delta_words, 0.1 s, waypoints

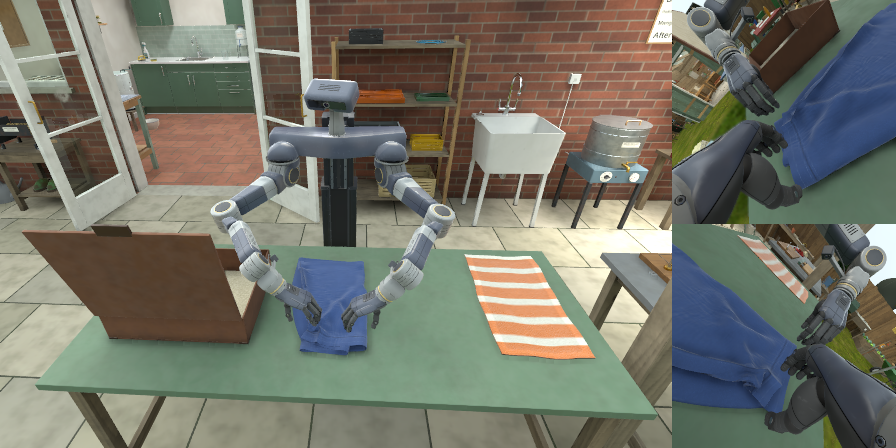R -120 855 836, 6 100 -7, 100 -7 -6, 65, tips 15 7 125, 21 86 125, 4 88 126, -13 87 122, -27 89 109. L 65 855 806, -5 100 -6, 100 5 -7, 58, tips 15 -11 125, 21 -83 125, 4 -84 125, -12 -84 122, -27 -87 110. Base. Camera 1744, -1 52 85, 100 2 0

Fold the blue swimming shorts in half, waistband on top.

R right 5 down 15 tipaway 1 tipright 1 close 1t500501500i499501500m500498500r500500500l500500499 L down 15 near 5 tipnear 1 close 4t500497500i500503500m500501500r500501500l500502500 B500500500
